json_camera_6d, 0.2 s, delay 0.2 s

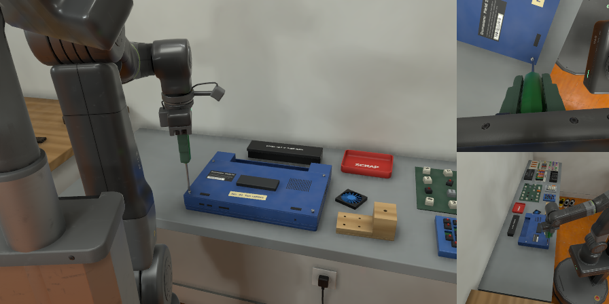R -100 4 992, 5 88 47, 7 46 -88, 24. Base. Camera 1438, -5 -88 -47
{"arm": {"position": [-0.100, 0.004, 0.992], "rotation": [0.996, -0.082, 0.038, 0.072, 0.465, -0.882], "gripper": 0.024}, "base": [0.000, 0.000, 0.000]}

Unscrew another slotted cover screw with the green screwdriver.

{"arm": {"position": [-0.099, 0.006, 0.997], "rotation": [0.943, 0.110, -0.314, -0.329, 0.459, -0.826], "gripper": 0.000}, "base": [0.000, 0.000, 0.000]}
